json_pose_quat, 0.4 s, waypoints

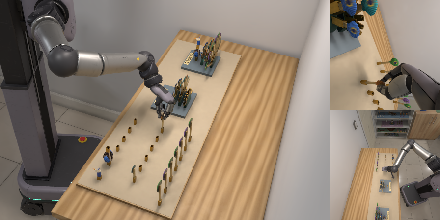R 481 -346 88, -13 -36 -92, 92 -38 2, 0, tips 13 31 104, 14 47 105, 6 36 57, -9 34 52. Base. Camera 447 -1345 1015, 3 74 -67, 100 1 6
{"arm": {"position": [0.481, -0.346, 0.088], "rotation": [0.118, 0.816, 0.543, -0.158], "gripper": 0.000, "thumb": [0.013, 0.031, 0.104], "index": [0.014, 0.047, 0.105], "middle": [0.006, 0.036, 0.057], "ring": [-0.009, 0.034, 0.052]}, "base": [0.000, 0.000, 0.000]}

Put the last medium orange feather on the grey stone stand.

{"arm": {"position": [0.497, -0.317, 0.130], "rotation": [0.057, 0.829, 0.552, -0.077], "thumb": [0.014, 0.041, 0.100], "index": [0.015, 0.038, 0.101], "middle": [0.006, 0.036, 0.054], "ring": [-0.009, 0.034, 0.049]}}
